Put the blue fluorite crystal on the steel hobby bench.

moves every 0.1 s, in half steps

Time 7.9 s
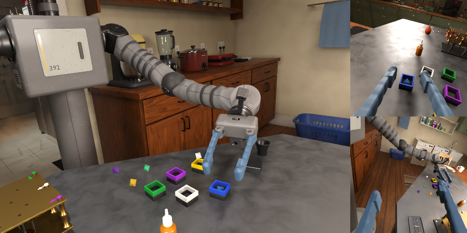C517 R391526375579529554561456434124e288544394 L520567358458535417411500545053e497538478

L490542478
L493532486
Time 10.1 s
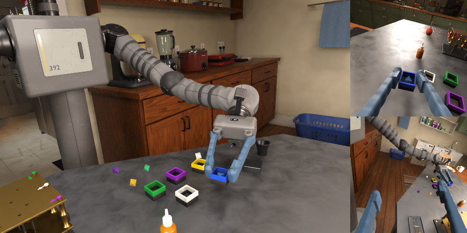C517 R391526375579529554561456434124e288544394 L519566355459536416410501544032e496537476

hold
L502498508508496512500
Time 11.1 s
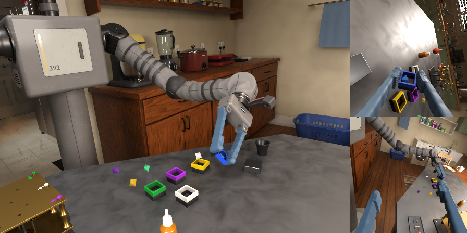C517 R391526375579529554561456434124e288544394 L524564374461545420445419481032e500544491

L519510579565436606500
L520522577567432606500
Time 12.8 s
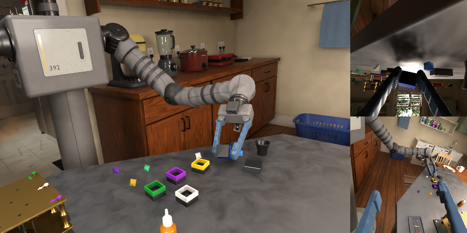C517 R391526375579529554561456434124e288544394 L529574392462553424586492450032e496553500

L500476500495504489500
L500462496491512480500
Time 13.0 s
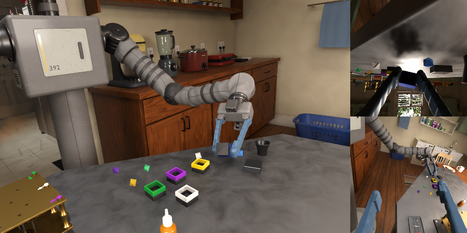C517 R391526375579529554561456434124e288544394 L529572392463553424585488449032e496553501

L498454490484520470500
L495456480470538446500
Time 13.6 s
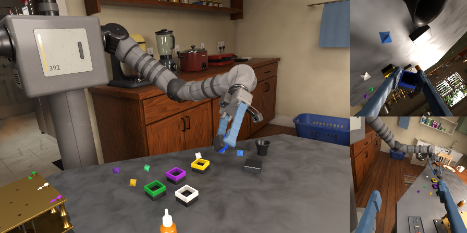C517 R391526375579529554561456434124e288544394 L527564384462552423534431436032e500548498

L484498432439572389500e502480462
L484500432437570390500e499480461
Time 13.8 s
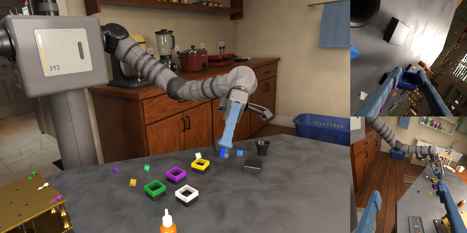C517 R391526375579529554561456434124e288544394 L525564379461550423499416446032e500546495

L483498431435570389500e496480458
L481498432435568389500e493480457
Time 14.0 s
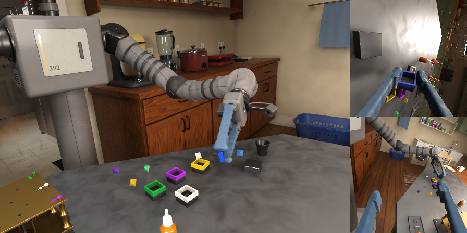C517 R391526375579529554561456434124e288544394 L524564373461548421464414465032e500544492

L482498433432568388500e491480453
L481498432431564386500
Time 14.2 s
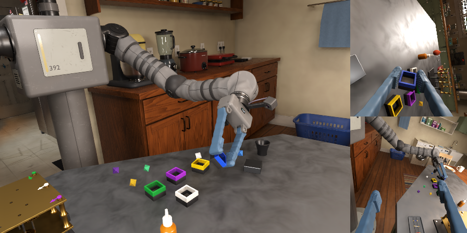C517 R391526375579529554561456434124e288544394 L522564368460545420435425490032e500542488

L482500433430562387500
L484500437432556393500
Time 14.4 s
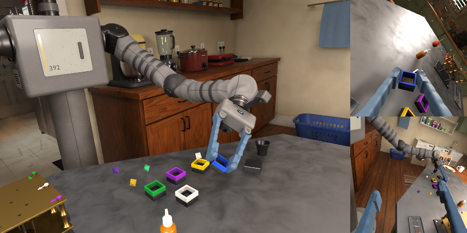C517 R391526375579529554561456434124e288544394 L521564362460542419415449516032e499541484

L485506445436550402500
L489512457450538422500
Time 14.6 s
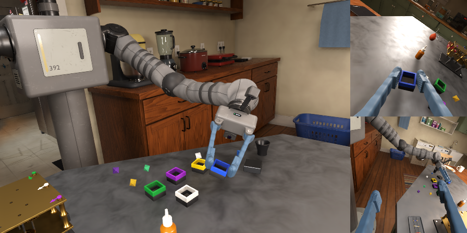C517 R391526375579529554561456434124e288544394 L520564358459538417409477534032e498539480

L493522470462526443500
L496530482478514466500
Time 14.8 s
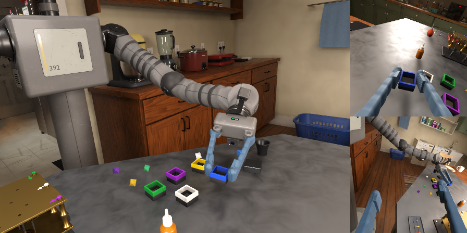C517 R391526375579529554561456434124e288544394 L519566355459536416410495542032e496538478

L498538492
L498538496497502495500
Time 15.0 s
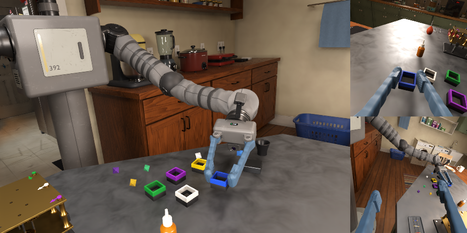C517 R391526375579529554561456434124e288544394 L519569355459535416410500544032e495537476

L500534500
L500526500
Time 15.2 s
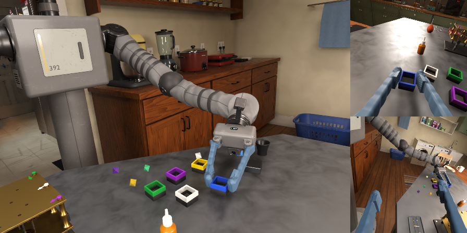C517 R391526375579529554561456434124e288544394 L519572355459535416410500544032e495537475

L500520500
L500512500
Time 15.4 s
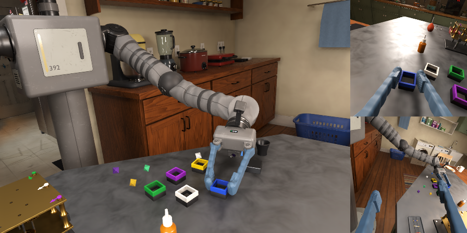C517 R391526375579529554561456434124e288544394 L519573355459536416410500544032e494537474

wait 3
L500500500500500500520
hold
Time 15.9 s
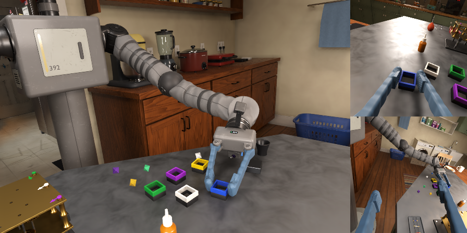C517 R391526375579529554561456434124e288544394 L519574355459536416410500544032e494537474

hold
hold
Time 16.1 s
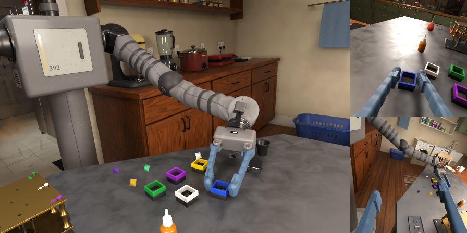C517 R391526375579529554561456434124e288544394 L519574355459536416410500544046e494537474

hold
hold
L501496502502500499500
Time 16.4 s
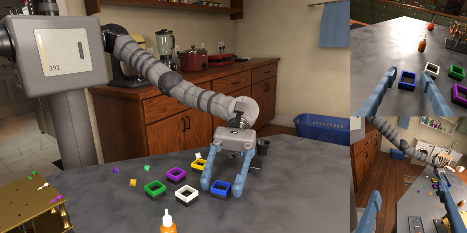C517 R391526375579529554561456434124e288544394 L519574355459536416410500544052e494537474

L502488504507502497500
L505472511514502493500
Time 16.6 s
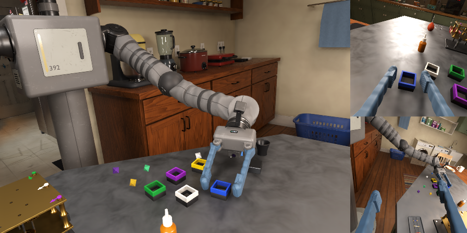C517 R391526375579529554561456434124e288544394 L519573355459537416410500544052e495537475

L508450518525502486500
L515434526532500483500e538476529
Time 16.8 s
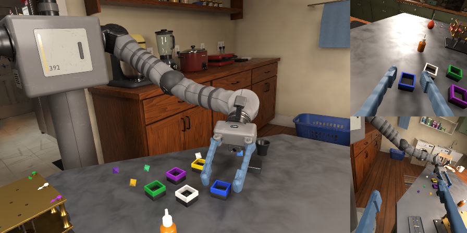C517 R391526375579529554561456434124e288544394 L519571356459540418410500545052e497536476

L518426534537500480500
L520426539540500481500
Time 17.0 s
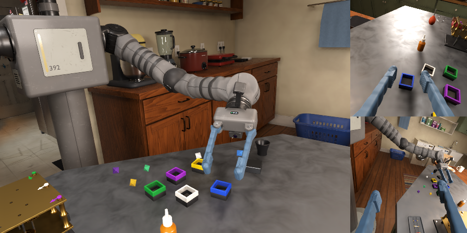C517 R391526375579529554561456434124e288544394 L521564358462552423410501544052e500534479

L522426543540500481500
L521426545540500481500
